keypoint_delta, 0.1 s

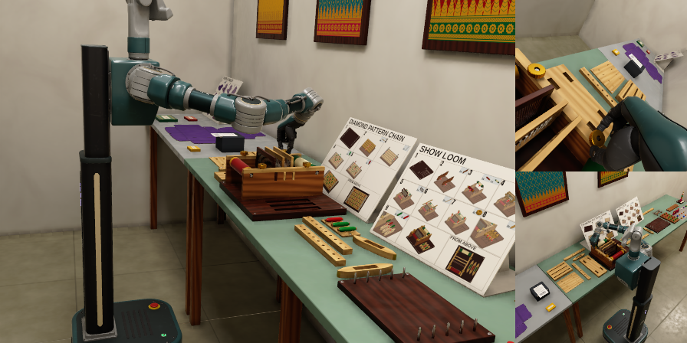R 122 406 1923, 0 100 0, -57 0 82, 12, tips 14 28 124, 16 65 126, 6 45 69, -10 42 62, -22 40 57. Base. Camera 1348, 1 25 97, 100 -5 0

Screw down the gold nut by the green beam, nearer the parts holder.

R500500500503500495496500504t500496499i501504499m500500499l500500500 B500500500
